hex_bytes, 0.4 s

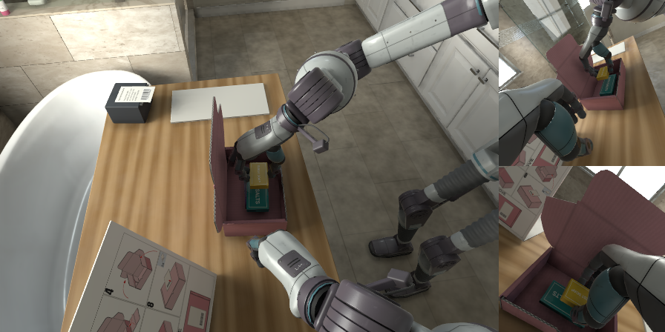R 8 623 435, 1 100 -1, -100 1 -4, 41, tips 21 24 153, 29 86 155, 6 85 154. L 44 580 181, -9 99 11, 60 14 -79, 42, tips 21 -27 153, 30 -89 154, 6 -89 155. Base. Camera 723, -2 81 59, 100 2 0

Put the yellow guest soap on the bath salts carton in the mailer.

82C836A32800800800C7F7F77A480D7F983D8147FD822809800800800800800800A5A800800800800800800800800800800800800
